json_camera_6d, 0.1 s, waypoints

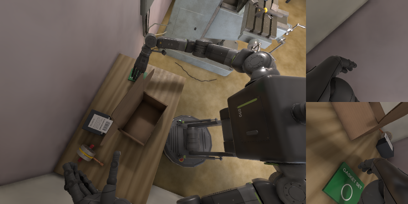R -89 -202 935, -36 26 90, -19 92 -34, 96, tips 15 -15 121, 21 109 123, 4 109 124, -13 110 120, -28 107 101. L -143 142 327, -23 -92 33, 97 -24 2, 96, tips 15 12 123, 21 -106 124, 4 -106 125, -13 -107 122, -28 -104 102. Base. Camera 869, 10 -33 -94
{"right": {"position": [-0.089, -0.202, 0.935], "rotation": [0.912, 0.297, 0.282, -0.193, 0.919, -0.342], "gripper": 0.096, "thumb": [0.015, -0.015, 0.121], "index": [0.021, 0.109, 0.123], "middle": [0.004, 0.109, 0.124], "ring": [-0.013, 0.110, 0.120], "little": [-0.028, 0.107, 0.101]}, "left": {"position": [-0.143, 0.142, 0.327], "rotation": [-0.062, -0.325, -0.944, 0.972, -0.235, 0.018], "gripper": 0.096, "thumb": [0.015, 0.012, 0.123], "index": [0.021, -0.106, 0.124], "middle": [0.004, -0.106, 0.125], "ring": [-0.013, -0.107, 0.122], "little": [-0.028, -0.104, 0.102]}, "base": [0.000, 0.000, 0.000]}

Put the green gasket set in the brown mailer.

{"right": {"position": [-0.101, -0.191, 0.942], "rotation": [0.921, 0.348, 0.175, -0.269, 0.892, -0.362], "gripper": 0.096, "thumb": [0.015, -0.015, 0.121], "index": [0.021, 0.109, 0.122], "middle": [0.004, 0.109, 0.124], "ring": [-0.013, 0.110, 0.120], "little": [-0.029, 0.108, 0.100]}, "left": {"position": [-0.142, 0.142, 0.327], "rotation": [-0.062, -0.323, -0.944, 0.971, -0.237, 0.017], "gripper": 0.096, "thumb": [0.015, 0.012, 0.123], "index": [0.021, -0.106, 0.124], "middle": [0.004, -0.106, 0.125], "ring": [-0.013, -0.107, 0.122], "little": [-0.028, -0.104, 0.102]}, "base": [0.000, 0.000, 0.000]}
